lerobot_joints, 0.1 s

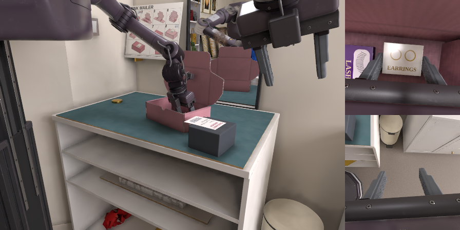R joints 77 76 -73 124 -62 -9 75, 497 -219 292, 48 30 -82, 80 -54 26, 60. L joints 42 66 -77 106 -51 -47 -28, 426 347 29, 30 25 -92, 62 -78 -1, 71. Torso joints 816. Base. Camera 275 -556 343, 9 94 -32, 100 -10 1
{"right_j1.pos": 77.3, "right_j2.pos": 75.7, "right_j3.pos": -73.4, "right_j4.pos": 124.3, "right_j5.pos": -61.6, "right_j6.pos": -9.1, "right_j7.pos": 75.2, "right_grip.pos": 55, "left_j1.pos": 41.9, "left_j2.pos": 66.5, "left_j3.pos": -77.4, "left_j4.pos": 105.7, "left_j5.pos": -50.6, "left_j6.pos": -46.7, "left_j7.pos": -27.8, "left_grip.pos": 64, "t1.pos": 816.2, "forward.pos": 0.0, "left.pos": 0.0, "turn_left.pos": 0.0}

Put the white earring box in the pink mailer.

{"right_j1.pos": 77.3, "right_j2.pos": 75.7, "right_j3.pos": -73.4, "right_j4.pos": 124.3, "right_j5.pos": -61.6, "right_j6.pos": -9.1, "right_j7.pos": 75.2, "right_grip.pos": 55, "left_j1.pos": 41.9, "left_j2.pos": 66.4, "left_j3.pos": -77.4, "left_j4.pos": 105.6, "left_j5.pos": -50.7, "left_j6.pos": -46.6, "left_j7.pos": -27.8, "left_grip.pos": 72, "t1.pos": 816.2, "forward.pos": 0.0, "left.pos": 0.2, "turn_left.pos": 0.0}
